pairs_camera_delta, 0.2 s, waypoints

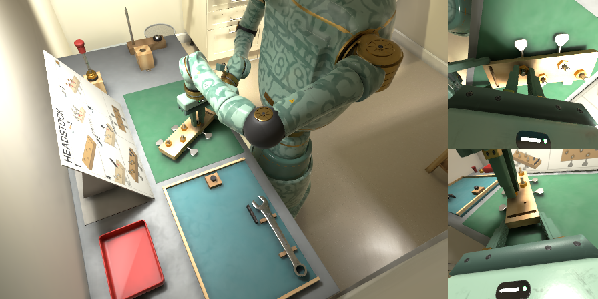R -56 -134 1016, -53 82 -23, -84 -45 30, 63. L -88 -93 946, -4 62 79, -80 45 -40, 18. Base. Camera 751, 5 -61 -79

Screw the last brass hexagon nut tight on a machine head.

R: position x=+1 y=+0 z=+0 rotation rx=+0.1 ry=-0.3 rz=-0.1 grip=-10 | L: position x=+0 y=+0 z=+0 rotation rx=-2.3 ry=+32.1 rz=+41.6 grip=-18 | base forward=+0 left=+0 turn_left=+0.0
